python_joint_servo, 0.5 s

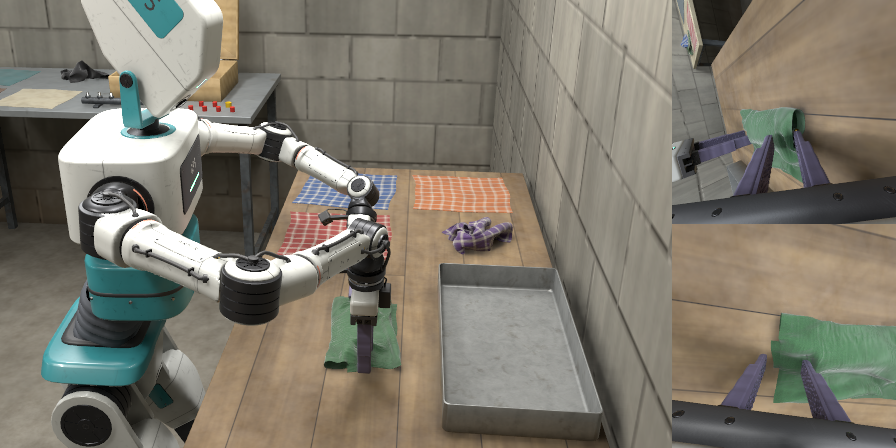R joints 86 39 -93 97 88 -79 63, 477 -154 26, 1 10 -100, 9 99 10, 54. L joints 67 47 -83 92 123 -53 19, 461 55 35, -8 -79 -61, 6 61 -79, 32. Torso joints 330. Base. Camera 433 -1441 876, -1 91 -41, 100 1 0
right.servo_j([1.494, 0.687, -1.629, 1.697, 1.542, -1.386, 1.101])
right.gripper.move(0.054)
left.servo_j([1.172, 0.818, -1.452, 1.600, 2.155, -0.931, 0.327])
left.gripper.move(0.032)
torso.move(0.330)
base.move(0.000, 0.000, 0.000)

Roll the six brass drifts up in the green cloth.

right.servo_j([1.485, 0.679, -1.639, 1.690, 1.530, -1.381, 1.105])
right.gripper.move(0.055)
left.servo_j([1.175, 0.809, -1.452, 1.599, 2.151, -0.928, 0.336])
